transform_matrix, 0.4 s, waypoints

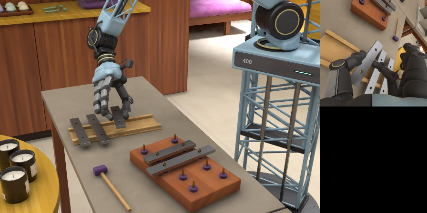R 616 -305 82, 45 60 -66, 87 -14 47, 100, tips 0 -33 175, 30 90 178, 0 90 178, -30 3 173. Camera 1543 512 682, -74 -52 -43, -57 82 0
matrix: -0.188 0.874 0.447 0.616 0.787 -0.138 0.601 -0.305 0.587 0.465 -0.662 0.082; gripper: 0.100; thumb: 0.000 -0.033 0.175; index: 0.030 0.090 0.178; middle: 0.000 0.090 0.178; ring: -0.030 0.003 0.173

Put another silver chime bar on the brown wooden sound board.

matrix: 0.179 0.714 0.677 0.658 0.786 -0.518 0.339 -0.170 0.592 0.471 -0.653 0.120; gripper: 0.085; thumb: 0.000 -0.018 0.171; ring: -0.030 -0.013 0.164
